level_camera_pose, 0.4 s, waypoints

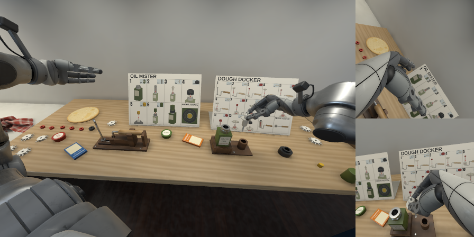R 287 293 423, -64 74 20, 30 0 95, 4, tips 16 36 134, 17 65 136, 7 48 68, -11 47 60. L -299 137 471, 75 24 62, 66 -32 -68, 104, tips 9 10 133, 25 -112 135, 6 -113 135, -11 -113 131. Base. Camera 494, 0 59 81, 100 0 0
R572573356436574520530500595004t500500500i500500500m500500500r500500500 L425534368575524562566468432104t500500500i500500500m500500500r500500500 B500500500

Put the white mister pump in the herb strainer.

R567566355435575511517500599000t501518494i503483494
